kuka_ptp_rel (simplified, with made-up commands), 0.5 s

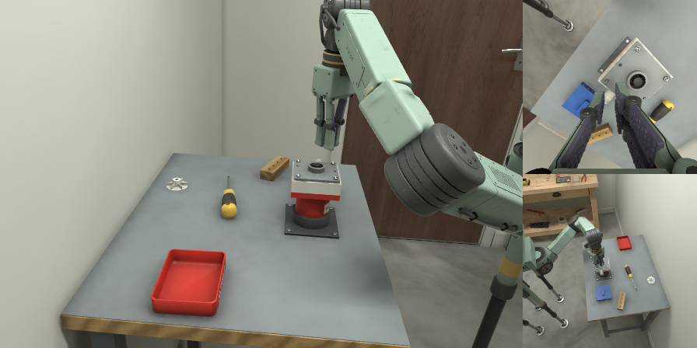R joints -30 110 56 103 60 115 152, 579 -174 176, 1 0 -100, 85 53 0, 15. Torso joints 489. Base. Camera 804 616 473, -10 -90 -43, -99 9 4

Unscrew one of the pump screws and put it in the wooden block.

PTP_REL {A1 -0.28, A2 0.34, A3 -0.33, A4 0.90, A5 -0.74, A6 -0.14, A7 8.41}
